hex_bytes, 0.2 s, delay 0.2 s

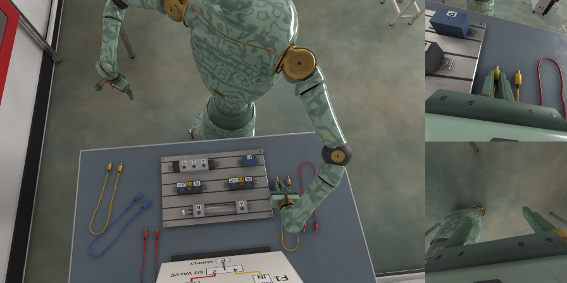R -436 1128 669, 0 100 0, -83 0 56, 110. L 305 1088 197, -2 64 77, 100 0 3, 12. Base. Camera 1904, 2 94 34, 100 -2 0

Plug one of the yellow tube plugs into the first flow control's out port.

8008008008008008000008997EF7768037E07FFFFF800800800
